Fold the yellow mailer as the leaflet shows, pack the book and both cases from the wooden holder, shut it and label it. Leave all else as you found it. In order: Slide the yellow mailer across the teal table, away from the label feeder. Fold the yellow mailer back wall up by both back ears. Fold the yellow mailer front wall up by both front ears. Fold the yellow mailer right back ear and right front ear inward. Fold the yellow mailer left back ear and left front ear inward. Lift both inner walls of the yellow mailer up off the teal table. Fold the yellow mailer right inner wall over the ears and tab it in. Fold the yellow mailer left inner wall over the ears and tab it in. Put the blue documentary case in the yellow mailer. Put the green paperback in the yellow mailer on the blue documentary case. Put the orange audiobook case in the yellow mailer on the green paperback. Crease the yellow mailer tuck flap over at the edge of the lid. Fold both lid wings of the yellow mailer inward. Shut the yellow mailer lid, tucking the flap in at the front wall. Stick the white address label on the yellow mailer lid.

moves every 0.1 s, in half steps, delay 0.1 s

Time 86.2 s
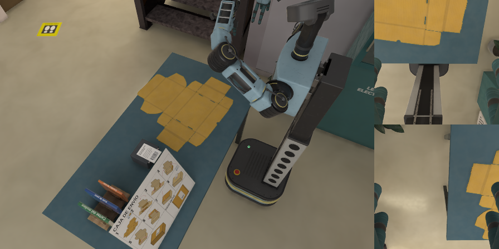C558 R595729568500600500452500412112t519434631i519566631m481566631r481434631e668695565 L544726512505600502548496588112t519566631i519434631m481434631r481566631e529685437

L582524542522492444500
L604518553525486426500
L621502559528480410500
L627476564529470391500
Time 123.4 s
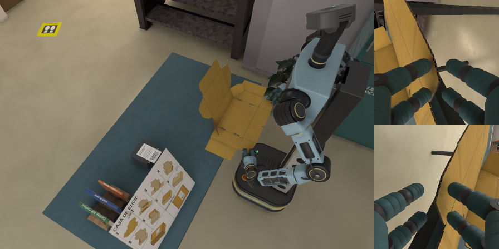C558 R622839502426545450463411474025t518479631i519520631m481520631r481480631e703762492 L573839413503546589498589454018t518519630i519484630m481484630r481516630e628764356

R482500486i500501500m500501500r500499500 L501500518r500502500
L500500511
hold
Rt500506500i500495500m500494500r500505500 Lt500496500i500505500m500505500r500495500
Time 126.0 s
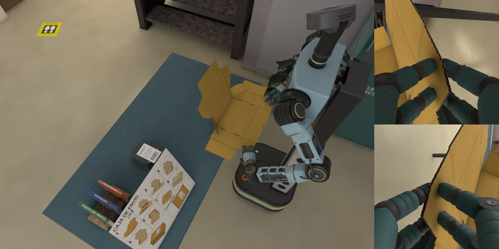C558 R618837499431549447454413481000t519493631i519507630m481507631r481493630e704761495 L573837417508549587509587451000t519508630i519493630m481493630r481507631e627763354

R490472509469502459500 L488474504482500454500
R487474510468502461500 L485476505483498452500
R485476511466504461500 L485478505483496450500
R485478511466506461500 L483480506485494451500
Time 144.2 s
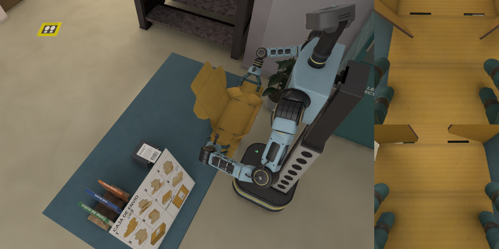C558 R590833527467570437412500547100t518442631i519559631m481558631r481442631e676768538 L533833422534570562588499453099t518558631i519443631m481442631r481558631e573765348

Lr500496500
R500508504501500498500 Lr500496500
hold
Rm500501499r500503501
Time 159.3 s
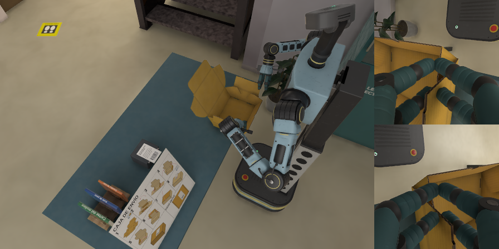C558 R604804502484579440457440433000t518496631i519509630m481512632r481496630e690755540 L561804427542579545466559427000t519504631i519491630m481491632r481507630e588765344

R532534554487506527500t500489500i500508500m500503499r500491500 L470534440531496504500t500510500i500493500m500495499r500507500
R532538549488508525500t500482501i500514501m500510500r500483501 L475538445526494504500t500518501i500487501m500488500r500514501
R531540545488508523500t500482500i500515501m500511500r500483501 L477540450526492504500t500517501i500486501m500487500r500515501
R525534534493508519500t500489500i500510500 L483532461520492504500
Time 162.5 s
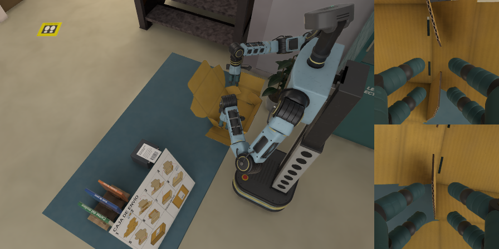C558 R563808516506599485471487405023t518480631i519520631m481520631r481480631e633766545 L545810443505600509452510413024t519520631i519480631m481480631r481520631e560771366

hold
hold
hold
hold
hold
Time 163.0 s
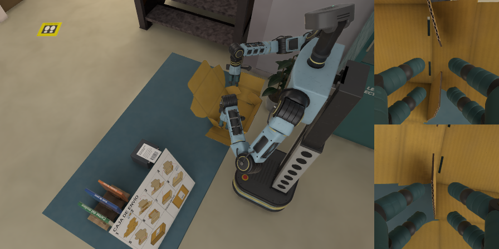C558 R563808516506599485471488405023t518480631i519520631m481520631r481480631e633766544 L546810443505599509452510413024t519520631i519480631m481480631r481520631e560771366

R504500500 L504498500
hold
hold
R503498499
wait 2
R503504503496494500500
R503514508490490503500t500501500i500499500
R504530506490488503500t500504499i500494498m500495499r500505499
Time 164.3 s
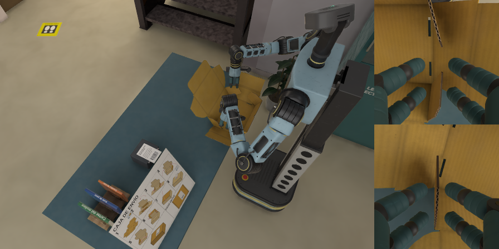C558 R564817516505598480478482404016t518484631i519515630m481516630r481484630e635767544 L546810443505599509452510413024t519520631i519480631m481480631r481520631e560771366

R504548489
R503530493t500499500i500502500
R504516495r500499500
hold
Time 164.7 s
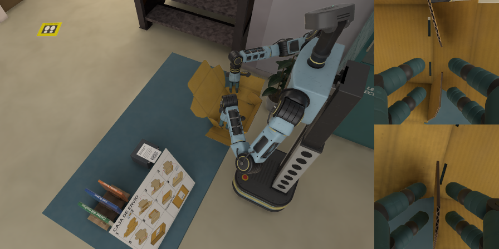C558 R564823515506598480478482404020t518482631i519518631m481518631r481483631e636769542 L546810443505599509452510413024t519520631i519480631m481480631r481520631e560771366

Rt500506500i500495500m500495500r500506500
Ri500495500r500506500
Rt500506500i500495500m500495500
Rt500506500i500495500m500495500r500506500
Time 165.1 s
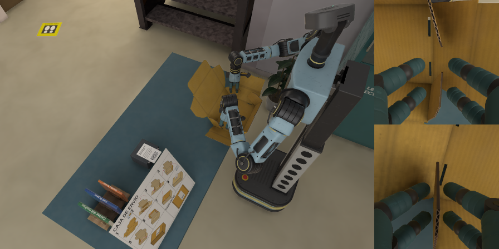C558 R564823515505598480478482404010t518487632i519514631m481514631r481487631e636769542 L546810443505599509452510413024t519520631i519480631m481480631r481520631e560771366

Rt500506500i500495500m500495500r500506500
Rt500506500i500495500m500495500r500506500
Rt500505500i500495500m500495500r500506500
Rt500501500i500499500m500495500r500501500
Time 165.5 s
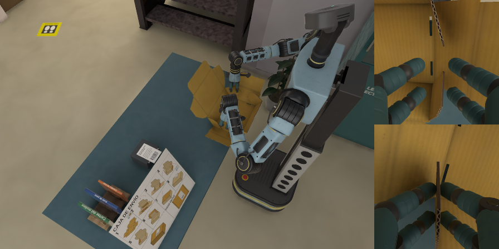C558 R564823515505598480478482404000t518493632i519510632m481509632r481492632e636769542 L546810443505599509452510413024t519520631i519480631m481480631r481520631e560771366

Rt500505497i500493497m500494497r500507496
Rt500509495i500487494m500488494r500513493
R503500499501500503500t500512494i500483491m500484491r500518490
R508500497506500511500t500510495
R514502493511500520500r500516492
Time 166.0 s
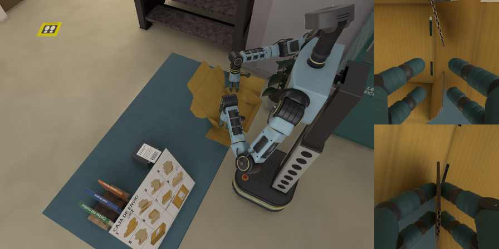C558 R564823515505598480478482404000t518495631i519508631m481507631r481493631e637769542 L546810443505599509452510413024t519520631i519480631m481480631r481520631e560771366

R519504490516502526500
R522504487516500530500 L503500497501500498500
R522506487518500531500 L501502498501500492500
R522506487518500531500 L499504497502500484500
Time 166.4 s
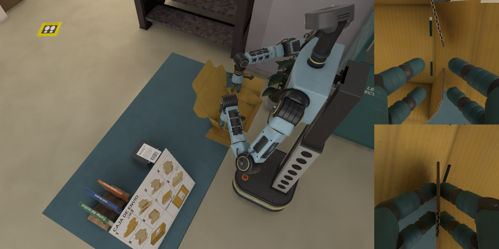C558 R566824514493599487480486403000t518495631i519508631m481507631r481493631e643769544 L546810443505599509452510413024t519520631i519480631m481480631r481520631e560771366

R520508489518500531500 L499508497504498474500
R520510489517500533500 L499510497507498466500
R520512489517500533500 L498510499508498464500
R520510489516500530500 L500508500506498468500
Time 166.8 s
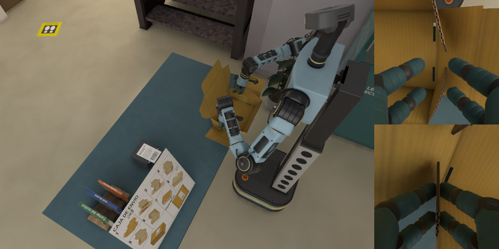C558 R569826512474597498482493402000t518495631i519508631m481507631r481493631e654769545 L546811443520597511455519413024t519520631i519480631m481480631r481520631e560772366

R515508491513500522500 L500504500
R509504495 L501502498502500490500
L501500498
hold
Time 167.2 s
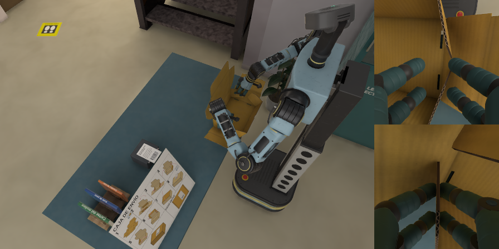C558 R571827511463593504483497402000t518495631i519508631m481507631r481493631e658768544 L546812443531594514458526413024t519520631i519480631m481480631r481520631e560772367

hold
L503512497498500506500t500499500
L505524493496502511500t500496499i500505499m500505499r500494499
L505540493496502511500t500499500i500499500m500500501r500500501
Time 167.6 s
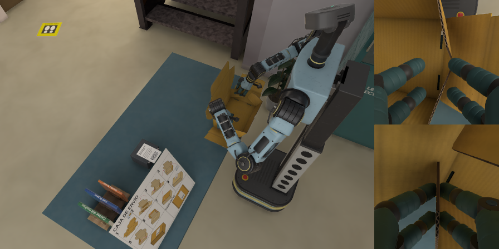C558 R571827511463593504483498402000t518495631i519508631m481507631r481493631e659768544 L546813443530594513457526413023t519519631i519480631m481480631r481520631e560772366

L502550494496500509500i500500501m500500501r500500501
L503558497498500506500i500499501
L503558499t500495500i500504500m500505500r500495500
L503552499i500505500m500506500r500494500
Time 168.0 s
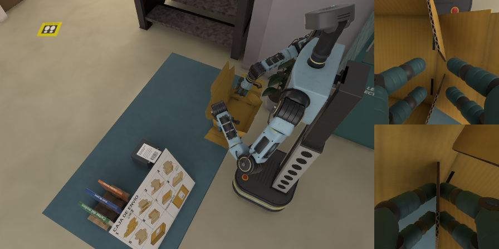C558 R571827511463593504483498402000t518495631i519508631m481507631r481493631e658768544 L546821442526596511456522413021t519518631i519481631m481481631r481519632e562773366

L501542498t500495500i500505500m500506500r500494500
L504526501t500495500i500505500m500506500r500494500
L508514507t500495500i500505500m500506500r500494500
L510504513t500495500i500505500m500506500r500494500
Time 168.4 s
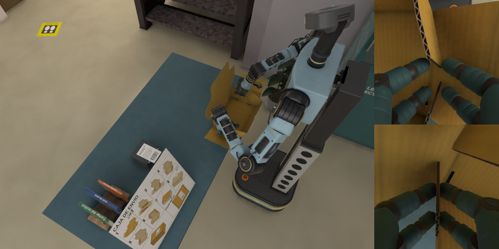C558 R571827511463593504483498402000t518495631i519508631m481507631r481493631e658768544 L546828442525596511456522413008t519511631i519487631m481488631r481511632e563774366

L511500515t500495500i500505500m500506500r500494500
L510498517t500495500i500505500m500501499r500499499
L509498515t500499500i500501500m500503499r500497499
L507500509t500496497i500508496m500510495r500489495
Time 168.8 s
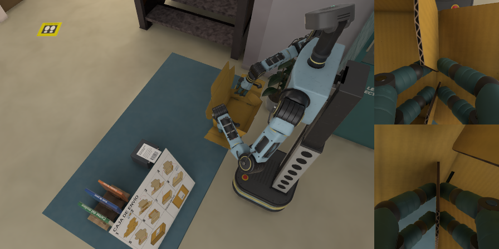C558 R571827511463593504482498402000t518495631i519508631m481507631r481493631e659768544 L548828445525596511456522413000t519507632i519490632m481491632r481509632e563775368

Lt500491495i500515492m500517492r500482491
Lt500488493i500520489m500521489r500478488
Li500518490
Lr500480489
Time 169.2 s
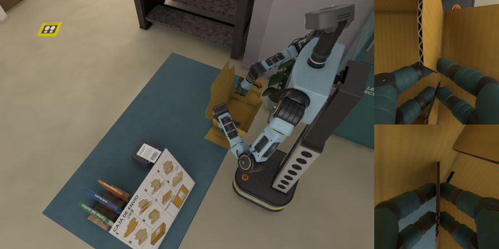C558 R571827511463593504482498402000t518494631i519509631m481508631r481493631e659768544 L548828446525596511456521413000t519506630i519492630m481493631r481507631e563775369

Lt500489495
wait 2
Rt500505498i500492497m500492496r500508496
Rt500500501i500500501m500499500r500499500
Rt500498500i500502500m500502500r500498500
Rt500496500i500504500m500504500r500496500
Rt500489499i500510499m500510499r500490499
Rt500486500i500513500m500512500r500488500
Rt500490500i500507500m500509500r500491500
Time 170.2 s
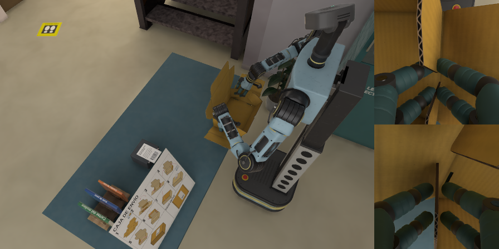C558 R571827511463593504483498402017t518484631i519517631m481516631r481484631e659768544 L548828446525596511456521413000t519506630i519492630m481493631r481507631e563775369

Rt500496500m500504500r500496500
hold
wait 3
R505490498
R512476498
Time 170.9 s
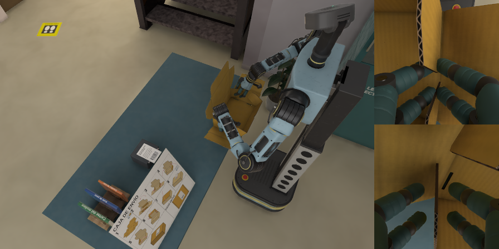C558 R571827511463593504483498402024t518480631i519520631m481520631r481480631e659768544 L548828446525596511456521413000t519506630i519492630m481493631r481507631e563775369

R519458497
R525440497
R529432499496500499500m500501500r500499500 L502498501501500503500
R531430504493502497500 L502498501504500506500
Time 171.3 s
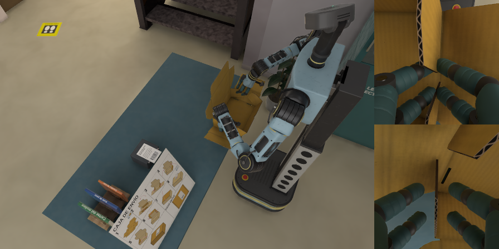C558 R574819511463593504482497402024t518480631i519520631m481520631r481480631e661765547 L548828446525596511456521413000t519506630i519492630m481493631r481507631e563775369

R531438515483506493500 L504498501506500511500
R531448525474510490500 L504498501509500515500
R529458535464514488500 L504498501510500517500
R529462540460516486500 L504498501510500517500
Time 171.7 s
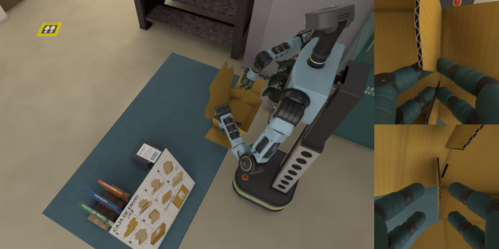C558 R579810514467594494478487403024t518480631i519520631m481521631r481479631e665758552 L548828446518597515454522414000t519506630i519492630m481493631r481507631e564774366

R528464544458516485500
R530464544458516485500
R531468547458516487500 L503498499503500503500
R534472548457514489500
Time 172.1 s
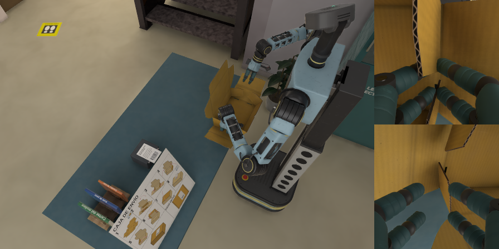C558 R583805520473594478469470410024t518480631i519520631m481521631r481479631e670749556 L548828447513598518453522414000t519506630i519492630m481493631r481507631e565774365

R537478552457512494500
R542484556458510498500 L501500498
R546492562458508502500
R551502570458506509500
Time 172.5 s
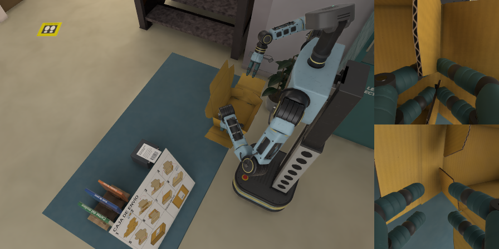C558 R590801529474586455461448424024t518480631i519520631m481521631r481479631e677730560 L548827447513598518453522415000t519506630i519492630m481493631r481507631e566774364

R556512576457504515500
R558522581458504520500
R554534576459502522500
R546552562460502525500
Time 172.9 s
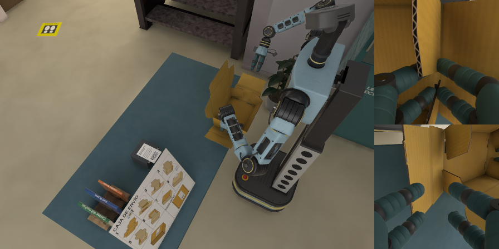C558 R598804540467572439464431437024t518480631i519520631m481521631r481479631e678721560 L548827447513597518453522415000t519506630i519492630m481493631r481507631e566774364

R532576539459500527500
R518602514460500525500
R505614493461500523500
R497610481467500519500
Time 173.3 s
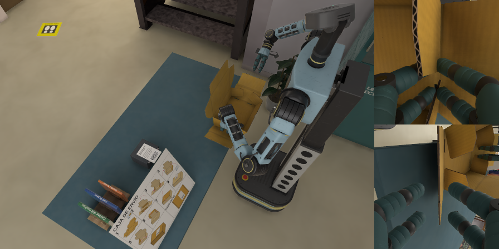C558 R603818548457549424476413458024t518480631i519520631m481521631r481479631e677745555 L548827447513598518453522415000t519506630i519492630m481493631r481507631e566774364

R492584477475498514500
R493548480
hold
R499506493500500500500 Lt500490496
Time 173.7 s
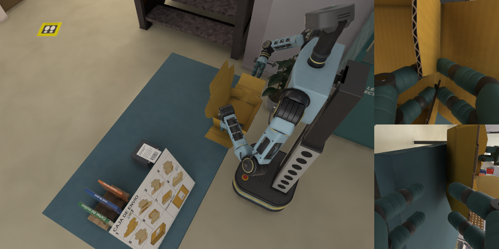C558 R602828545455537419482407468024t518480631i519520631m481521631r481479631e670759550 L548827447513598518453522415000t519506630i519492630m481493631r481507631e566774364

hold
hold
R501498498
hold
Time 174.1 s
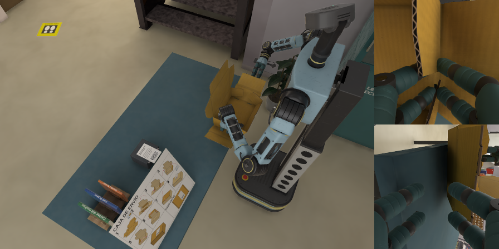C558 R602829545455537419482407468024t518480631i519520631m481521631r481479631e670759550 L548827447513598518453522415000t519506630i519492630m481493631r481507631e566774364

hold
L499502497
hold
hold
hold
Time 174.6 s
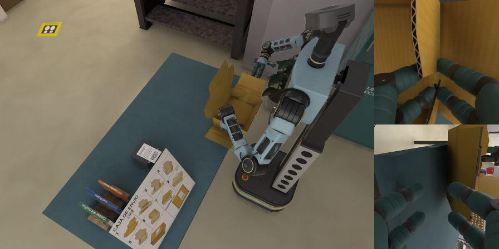C558 R602828545455537419482407467024t518480631i519520631m481521631r481479631e670759550 L548828447513598518453522415000t519506630i519492630m481493631r481507631e566774364

R492498482
R484498465t500494500i500506500m500506500r500494500
R477490454t500482500i500518500m500518500r500482500
R478482452497502501500t500479500i500522500m500521500r500479500
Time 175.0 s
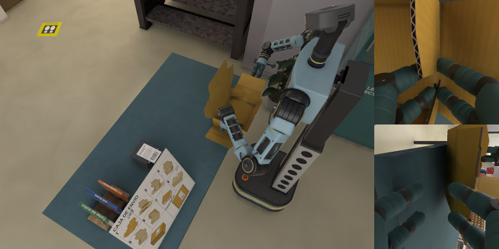C558 R601828542455537419482407467030t518477631i519523631m481523631r481477631e671759549 L548828447513598518453522415000t519506630i519492630m481493631r481507631e566774364

R479472457i500517500
R480468459
R479462461
R480460459499500502500e513476512
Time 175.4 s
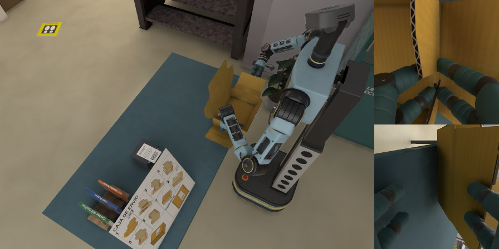C558 R597824535454537419482407468067t518458631i519541631m481541631r481458631e675756550 L548828447513598518453522415000t519506630i519492630m481493631r481507631e566774364

R479456457
R479458455
R476460454
R473464450
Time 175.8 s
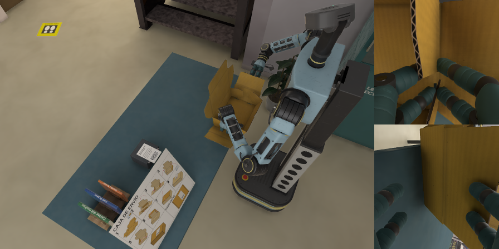C558 R593818528454536419482407468068t518458631i519542631m481542631r481458631e677752551 L548828447513598518453522415000t519506630i519492630m481493631r481507631e566774364

R472468448 L502502501505500504500e510504496
R470472445 L505504504510502506500
R471478443 L508506507517502511500
R469486442t500499500i500502500m500501500r500499500 L510510508520502515500
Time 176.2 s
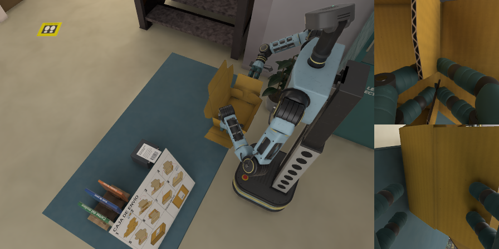C558 R589813521454536419482407469068t518458631i519542631m481542631r481458631e677752552 L548828447512597520452523415000t519506630i519492630m481493631r481507631e567774364

R469494444 L511512511524502516500
R470504445 L511516511526502517500
R472512448i500502499 L512518513526504517500
R473520450 L511520511525504519500
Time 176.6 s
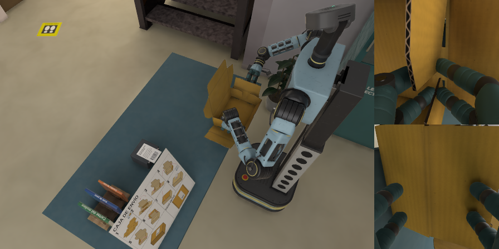C558 R584812512454536419482407469070t518457631i519543631m481543631r481457631e675756550 L550828450503595533449530419000t519505630i519491631m481492631r481506631e571773358

R475522455497500501500e479528487 L511520511525504519500i500520489m500521488r500482491
R480520464e482522491 L511518511525504519500
R488512476500500500500i500499500e487514495 L509514510524502516500
R494506487i500499501 L510510508521502513500
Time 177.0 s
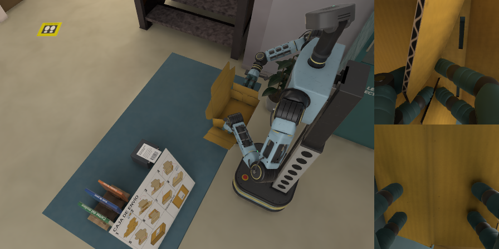C558 R580816505454534418483406470071t518457631i519544630m481544631r481457631e672760548 L551831452495590544445534424000t519505630i519490631m481491632r481506631e575772354

hold
L507504505509502506500
Rm500498501
hold
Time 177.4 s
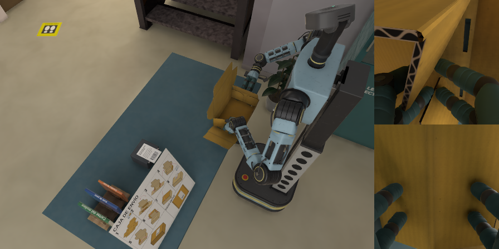C558 R579816504454535418483406470070t518457631i519543631m481544631r481457631e672760548 L551832453492587549444537426000t518505630i519490631m481491632r481506631e577771353

Lt500492497m500524487
hold
R500502494506500496500m500498500 L502502501t500486492i500531480m500534477r500473483
R497502486515502489500 L502502501506504502500t500481488i500537473m500540469r500466476
